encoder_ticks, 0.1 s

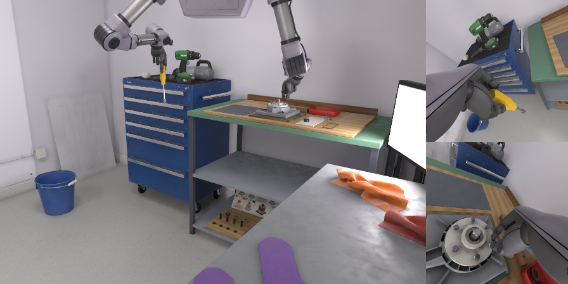R joints -6 18 102 37 -61 -25, 440 -307 948, 0 7 -100, 90 43 3, 0, tips 15 38 124, 21 56 125, 5 45 65, -12 43 57, -28 39 52. L joints -36 40 139 7 -67 44, 321 361 1088, 0 0 -100, -98 -17 0, 20, tips 15 -28 124, 22 -63 125, 5 -62 125, -12 -43 56, -28 -40 50. Torso joints 663. Base. Camera -1446 -301 1243, 94 20 -29, 21 -98 1
1981,2256,3208,2468,1354,1769,0,15,38,124,21,56,125,5,45,65,-12,43,57,-28,39,52,1643,2507,3633,2132,1285,2544,20,15,-28,124,22,-63,125,5,-62,125,-12,-43,56,-28,-40,50,663,0,0,2048

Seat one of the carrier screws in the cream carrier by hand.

1982,2259,3206,2472,1356,1769,0,17,44,122,20,50,123,5,45,65,-12,43,57,-27,39,53,1643,2509,3633,2132,1285,2545,6,20,-66,107,20,-41,116,5,-46,117,-12,-43,56,-28,-40,50,663,0,0,2048
